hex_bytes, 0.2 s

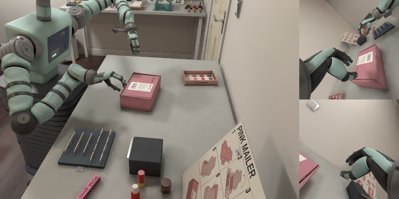R -116 565 922, 74 66 -10, 63 -74 -24, 29, tips 13 18 105, 18 60 106, 3 60 105. L -71 535 1220, 14 93 -34, -34 37 86, 31, tips 12 -18 104, 19 -61 106, 3 -61 106. Base. Camera 726, 1 56 83, 100 -1 0

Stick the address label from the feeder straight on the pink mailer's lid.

800800800800800800A1A8008008008008008008008008007908BF74F8008008009EE80A80180C800800800800800800800800800
